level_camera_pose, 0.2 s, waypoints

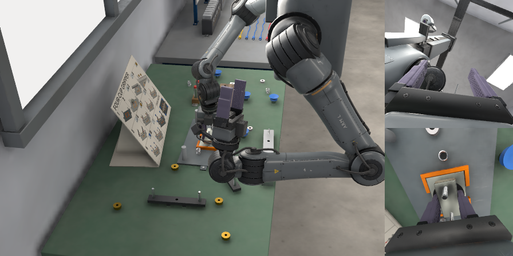R 26 1153 1637, 0 100 0, 98 0 -20, 40. L 76 618 1075, 16 -95 28, -38 -32 -87, 94. Base. Camera 1191, -2 56 83, 100 4 0
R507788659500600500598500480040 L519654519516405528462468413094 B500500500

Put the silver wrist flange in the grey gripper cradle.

R507789659500600500598500480055
